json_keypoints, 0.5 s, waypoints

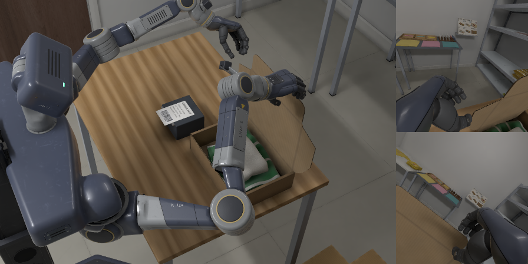R 661 -102 380, 41 5 -91, 91 8 41, 34, tips 15 22 124, 21 71 125, 4 72 125, -12 72 122, -28 74 109. L 714 219 279, -2 -70 -71, -100 3 0, 31, tips 15 -24 125, 21 -70 125, 4 -70 125, -12 -70 121, -27 -72 109. Base. Camera -40 -885 1380, 32 58 -75, 88 -48 0
{"right": {"points": [612.4, -107.7, 489.6, 636.4, -104.2, 369.0, 685.7, -100.0, 391.2], "thumb": [14.7, 22.4, 124.1], "index": [20.8, 71.4, 124.9], "middle": [4.0, 71.8, 125.5], "ring": [-12.4, 71.8, 121.5], "little": [-27.9, 74.0, 109.0]}, "left": {"points": [715.8, 303.9, 364.4, 688.4, 220.0, 279.2, 738.9, 218.7, 279.2], "thumb": [15.2, -24.2, 124.5], "index": [21.1, -69.7, 125.4], "middle": [4.0, -69.7, 125.3], "ring": [-12.3, -69.9, 121.2], "little": [-27.4, -72.0, 109.5]}, "base": [0.0, 0.0, 0.000]}

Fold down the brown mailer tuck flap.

{"right": {"points": [654.4, -78.2, 497.1, 679.9, -77.6, 376.7, 729.2, -79.2, 399.4], "thumb": [14.8, 22.2, 124.1], "index": [20.8, 70.6, 124.9], "middle": [4.1, 71.1, 125.4], "ring": [-12.4, 71.9, 121.5], "little": [-27.9, 73.5, 109.0]}, "left": {"points": [716.1, 304.6, 364.3, 688.7, 220.8, 279.1, 739.2, 219.4, 279.2], "thumb": [15.2, -23.8, 124.3], "index": [21.2, -69.8, 125.1], "middle": [4.1, -70.3, 125.3], "little": [-27.4, -72.1, 109.1]}, "base": [0.0, 0.2, 0.000]}
